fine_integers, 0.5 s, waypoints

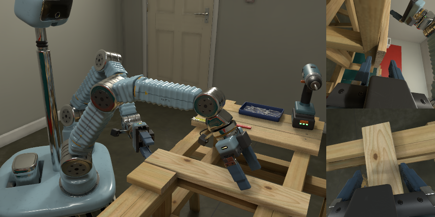R 518 -642 830, 41 -41 -82, -71 -71 0, 94. L 300 -382 791, 9 -100 1, 0 1 100, 44. Camera 104 -1249 1303, 25 89 -38, 96 -26 2
51777,-64177,82955,25800,-10738,8177,9400,30044,-38223,79121,15621,721,750,4374

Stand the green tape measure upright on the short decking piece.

53452,-54291,87955,25827,-10761,8135,8800,33213,-26667,80121,15707,670,659,4374
